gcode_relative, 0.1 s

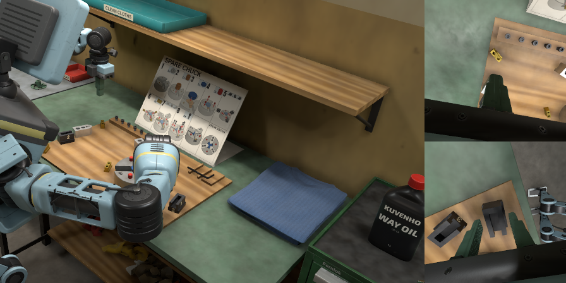R 424 -310 48, 0 -1 -100, -100 -4 0, 45. L 538 256 159, 0 0 -100, 21 -98 0, 0. Base. Camera -164 -1168 893, 58 64 -50, 78 -62 11

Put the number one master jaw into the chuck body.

T1 G91 G1 X-0.1 Y0.1 Z-0.4 A0.0 B0.0 C0.0 S5.1
